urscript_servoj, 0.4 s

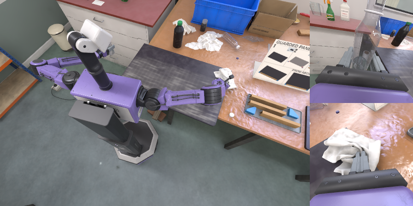R joints 159 69 -28 88 7 19 117, 488 -707 854, 64 -46 -62, -59 -81 0, 3. L joints 85 85 69 124 -50 30 115, 567 284 963, 94 -31 -14, -32 -95 0, 50. Torso joints 720. Base. Camera -270 -372 1823, 42 15 -90, 27 -96 -4
servoj([2.7806, 1.2094, -0.4844, 1.5438, 0.1163, 0.3317, 2.0475]) # right
rq_move(247) # right
servoj([1.4912, 1.4830, 1.1973, 2.1597, -0.8642, 0.5259, 1.9990]) # left
rq_move(120) # left
set_torso([0.720])
set_base([0.000, 0.000, 0.0000])

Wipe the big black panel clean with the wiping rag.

servoj([2.8637, 1.1172, -0.6050, 1.7304, -0.1263, 0.3225, 2.2692]) # right
rq_move(255) # right
servoj([1.4928, 1.4784, 1.1978, 2.1563, -0.8561, 0.5251, 1.9940]) # left
rq_move(136) # left
set_base([0.000, 0.000, -0.0006])
